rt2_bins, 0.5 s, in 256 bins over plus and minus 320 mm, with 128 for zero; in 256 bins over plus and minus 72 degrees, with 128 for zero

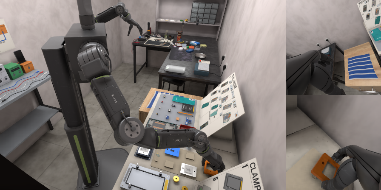R 547 -472 24, 1 -1 -100, 86 -50 2, 53, tips 13 7 105, 20 73 106, 6 73 105, -8 35 48, -18 35 43. L 339 439 396, 0 0 -100, -100 0 0, 81, tips 13 10 103, 18 -89 104, 3 -90 105, -11 -90 102, -24 -88 86. Base. Camera 137 -860 742, 17 81 -57, 98 -20 1

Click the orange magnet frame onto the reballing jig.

0 128 128 135 128 128 128 134 128 128 128 128 128 128 128 128 128 128 128 128 128 128 128 128 128 128 128 128 128 0 128 128 128 128 128 128 128 128 128 128 128 128 128 128 128 128 128 128
